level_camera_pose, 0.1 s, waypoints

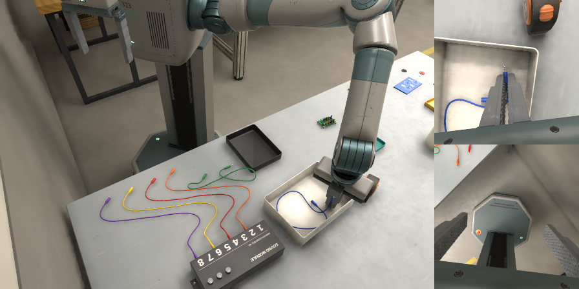R -306 461 751, 0 100 0, -95 0 32, 128. L 319 769 469, 12 98 15, 77 0 -63, 5. Camera 793, -1 74 67, 100 1 0
R423615438500600500405500532128 L580692367512598515577500437005

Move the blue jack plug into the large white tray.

L580692367512598515577500437000
